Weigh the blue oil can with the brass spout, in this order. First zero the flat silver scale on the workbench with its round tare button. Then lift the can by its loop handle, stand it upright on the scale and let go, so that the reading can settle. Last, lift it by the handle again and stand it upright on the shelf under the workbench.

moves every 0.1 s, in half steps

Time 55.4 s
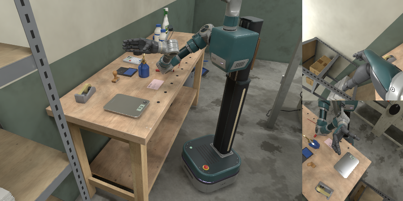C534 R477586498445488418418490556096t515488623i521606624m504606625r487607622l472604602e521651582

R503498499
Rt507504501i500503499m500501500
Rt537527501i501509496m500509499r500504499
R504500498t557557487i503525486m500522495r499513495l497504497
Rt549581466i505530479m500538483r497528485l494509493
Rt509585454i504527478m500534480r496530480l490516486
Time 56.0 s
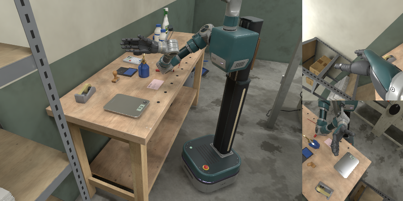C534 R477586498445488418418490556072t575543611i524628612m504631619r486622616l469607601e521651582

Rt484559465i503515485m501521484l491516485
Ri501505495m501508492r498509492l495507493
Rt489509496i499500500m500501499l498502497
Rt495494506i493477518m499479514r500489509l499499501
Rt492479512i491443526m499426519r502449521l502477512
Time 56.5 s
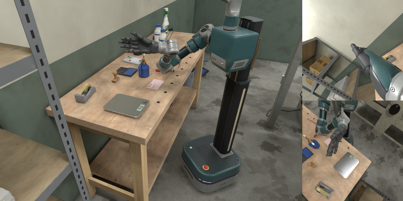C534 R477586498445488418418490556028t560601577i525637604m504651605r483643600l462618591e521651582

Rt483465510i493422518m501400484r505410499l510438506
Rt471457499i497440504m503423455r506417459l515426476
Rt473464495m502468456r506455447l511451456
Rt482477496i500492498l507484468
Rt491490496l503499488
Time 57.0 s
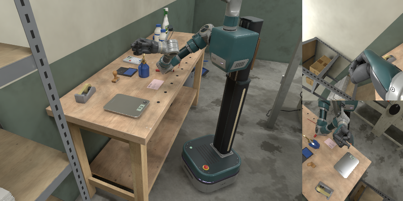C534 R477586497445488418418490556000t525548584i516553626m506544576r490541569l477538564e521651582

Ri500498500m500500498l501500495
R504500498502500501500i501496499
R505504496508500503500t499499499i501495499
R506512490516498505500
R508522484525496509500e500500514
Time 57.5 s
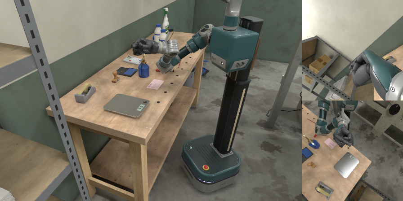C534 R477588497445491417418486555000t521544581i517548624m506544575r490541566l478538560e520651583

R509532477538494512500e500500519
R510542473547492515500e499498525
R512552472557490519500e497496531
R514562473563488523500e500496535
R516572474570486527500e499494539
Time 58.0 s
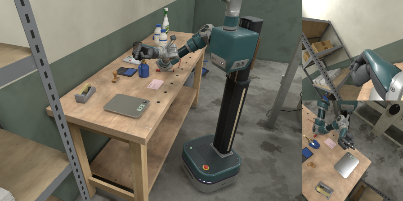C534 R480600490451521416419454536000t521544581i517548624m506544575r490541566l478538560e520650589

R516580477574484529500e498492541
R518588483576482533500e499490544
R520592491576478533500e501490548
R519594500577476536500e501488548
R517592506574476536500e502488546
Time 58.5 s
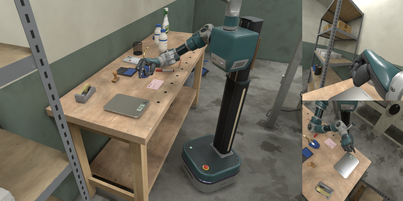C534 R484624488452559435435427482000t521544581i517548624m506544575r490541566l478538560e520648600

R517590511568474538500e503486544
R517588515565474536500e504486543
R514582518559474534500e505486541
R513572520553474533500e505486538
R512564522546474528500e504486535
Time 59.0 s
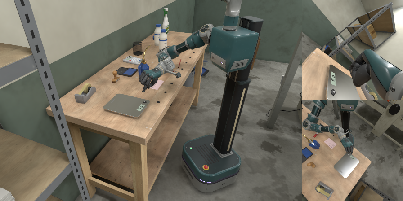C534 R487646493443572460467436431000t521544581i517548624m506544575r490541566l478538560e522645610

R512556522539478524500e504488531
R510544518532482520500e505492526
R509534515526484516500e505492519
R507524511518488513500
R505514508509492508500
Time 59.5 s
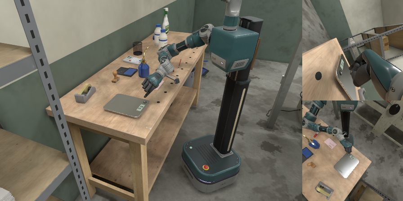C534 R488657498437571470489453412000t521544581i517548624m506544575r490541566l478538560e523643616

R503506502
R503500499502500501500
hold
hold
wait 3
R504498498
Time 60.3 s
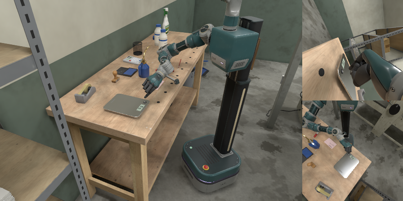C534 R489658498436571470491455411000t521544581i517548624m506544575r490541566l478538560e523643617

hold
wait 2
R503500499
R503504499
R502508501
R502510501
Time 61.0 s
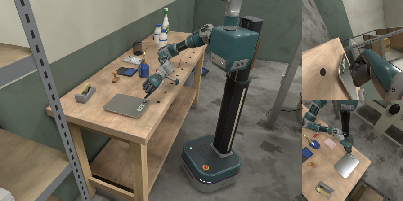C534 R489659499436571470491455411000t521544581i517548624m506544575r490541566l478538560e523643617

R502510501
R503510499
R503508499
R503508499
R503510499
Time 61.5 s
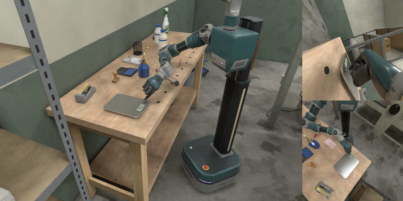C534 R489661499436571470491455411000t521544581i517548624m506544575r490541566l478538560e524644617

R503510499
R501510498
R501508498
R503508499
R503508499
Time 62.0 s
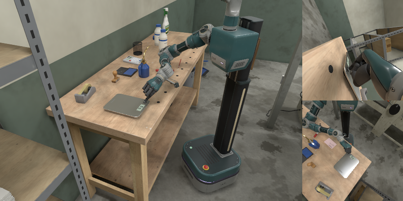C534 R489664499436571470491455411000t521544581i517548624m506544575r490541566l478538560e525646617

R503508499
R503508499
R503508499i500499500
R503508499
R501508498i500499500
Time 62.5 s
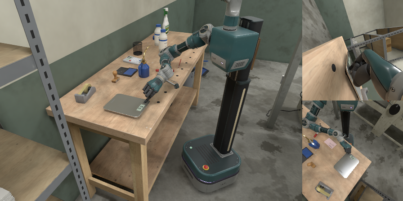C534 R489666499436571470491454411000t521544580i517548625m506544575r490541566l478538560e526647617

R501512498
R501500498
hold
hold
R503500499
Ri500499500
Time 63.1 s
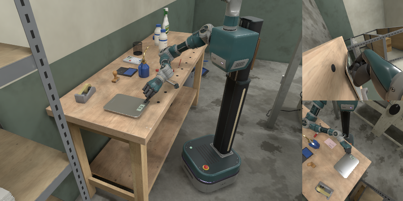C534 R489666499436571470491455411000t521544580i517548625m506544575r490541566l478538560e526647617

hold
R503498499
R503486499
R503472499
R503476499
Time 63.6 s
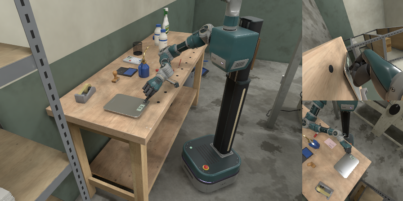C534 R489663499436571470491455411000t521544580i517546624m506544575r490541566l478538560e525645617

Ri500501500
hold
R501498498
R501496498
R502490497i500502501e499488502
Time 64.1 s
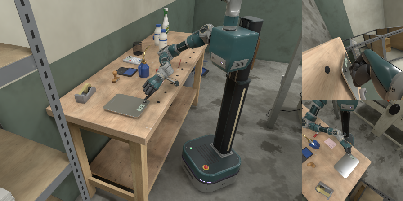C534 R489662499436571470491455411000t521544580i518545624m506544575r490541566l478538560e525645617

R504476498e499474502
R503460499e499460502
R503450499i499502500e498452503
R503442499e496448502
R503448499e499452502
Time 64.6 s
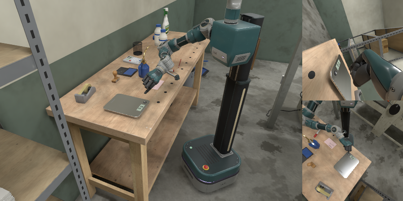C534 R489652499436571470491455411000t521544580i518546624m506544575r490541566l478538560e524635617

R503452499i500502501e499454502
R503458499i500502501e501456503
R504458498e502456501
R504456498e502454501
R504456498e502454501
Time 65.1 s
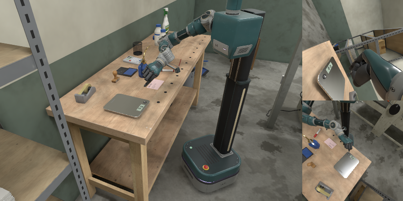C534 R489639499436571470491455411000t521544580i518548625m506544575r490541566l478538560e524624617

R503464499e503458502
R503480499e505474503
hold
hold
hold
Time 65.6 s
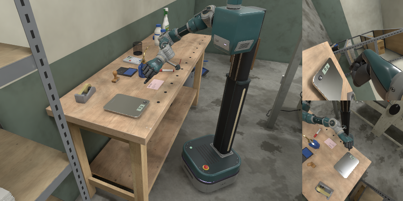C534 R489636499436571470491455411000t521544580i518548625m506544575r490541566l478538560e525618617

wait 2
Rt500501503i499504501m500500501
Rt499497520i499520504m499501513
Rt496479539i499536504m499517537l500501500
Rt495455538i504549500m499541546l501501500
Rt496452521i504538497m501552533
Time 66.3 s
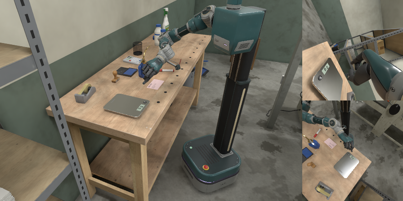C534 R489635499436571470491455411014t518533612i517573629m505551603r490541566l478539560e524618617

Ri504519497m501540513
Rt499483498i504510497m501524501
Rm501512499
Rt500498500i502502500m500502500
R504500505502500501500t500511501i501496500m500491500
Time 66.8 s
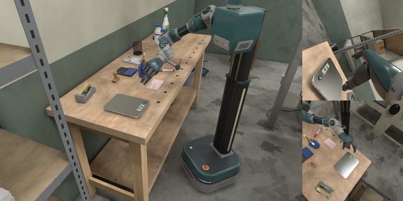C534 R489635499436571470491455411096t515489623i523603625m506604625r490541566l479539560e524618617

R505500515505502503500t500516501i500490500m500488500
R507500535510506506500i500488500m500489500
R510500553516508512500t500510500i500489500m500488500
R511502566521510515500t500512500i500489500m500488500
R512502571523512516500t500514500i500489500m500488500
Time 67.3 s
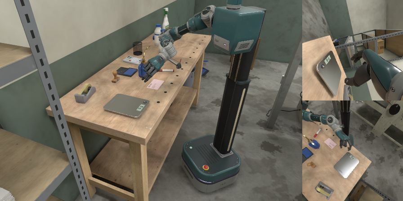C534 R490635508431569479490462408065t515507625i523588626m506587625r490541566l479539560e527616624

R512506571524512515500t500512500i500489500m500488500
R511508570527512514500t500510500i500488500m500488500
R507510568527510514500t500509500i500488500m500488500
R507512568527510514500t500509500i500489500m500494500
R507514565528510512500t500503500i500494500m500495500
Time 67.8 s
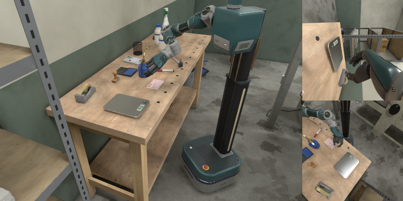C534 R491637529420561502484483403026t515526625i524567626m506567626r490541566l479539560e531611633

R507516561528510512500t500504500i500497500m500497500e511480528
R505518560528510512500t500505499i500496499m500495499r500500499l500500499
R504520559529510511500t500502500i500499500m500499500l501500500
R503522556527510510500
R502524553530508509500
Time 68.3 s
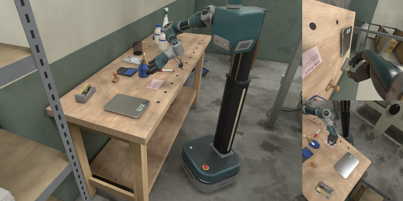C534 R492642545416549523476504403018t515530624i524563626m506563625r491541566l479539559e534608639

R503526552530508509500
R502528550530508509500
R502528550528508508500
R500528549529508506500
R500528549528508508500
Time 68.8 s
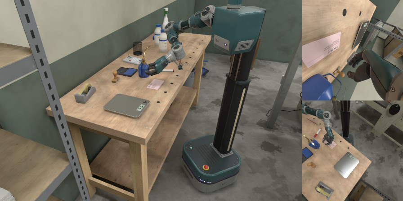C534 R492648558415537538470525408019t515530625i524563626m506564626r491541566l479539559e537608642

R501528548528508508500
R502522539522506506500
R500514526516504505500
R502508513511502502500
hold
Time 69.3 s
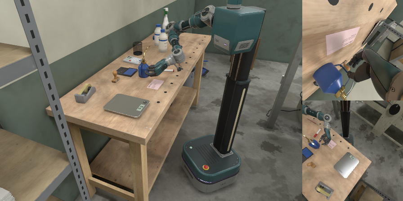C534 R492653568416524548464541416019t515530625i524563626m506564626r491541566l479539559e539608643

hold
R503498499
hold
hold
hold
R492500502
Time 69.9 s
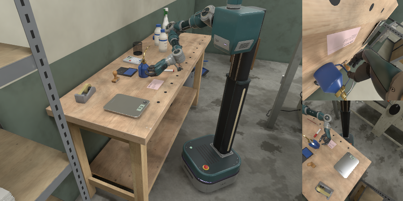C534 R492653568416524548464541416019t515530625i524563626m506564626r491541566l479539559e539608643

R479502508
R464506516499498502500
R459508517e498472515
R462504516
R469500512
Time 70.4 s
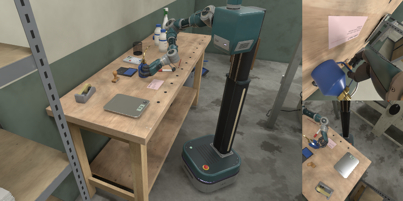C534 R482655572415524548464541416019t515530625i524563626m506564626r491541566l479539559e538604645

R475500510
R480500509t500503500i500496500m500497500
R488500504t500506500i500494500m500494500
R496498500i500494500
R500498500t500506500i500499500m500494500
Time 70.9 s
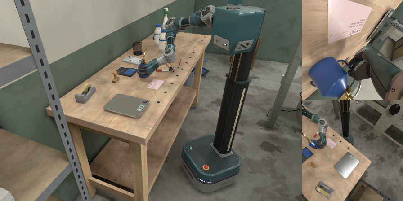C534 R478655574415524547464541416009t515535625i524559626m506558626r491541566l479539559e538602646

R500498500t500505500m500494500
Rt500505499i500500499m500494499
R500500500t500503499i500497499m500497499
Rt501508497i499494498m500498498l500500499
Rt501513495i499491497m500496497r500500497l500500497
